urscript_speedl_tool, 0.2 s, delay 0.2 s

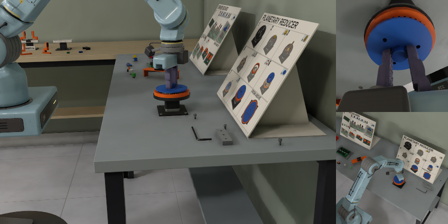R 10 266 1161, 0 100 0, -49 0 -87, 21. Camera 349, -1 29 96, 100 2 0

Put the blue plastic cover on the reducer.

speedl(in_tool([0.000, 0.000, 0.000, 0.00, 0.00, 0.00]), a=5)
rq_move(129)
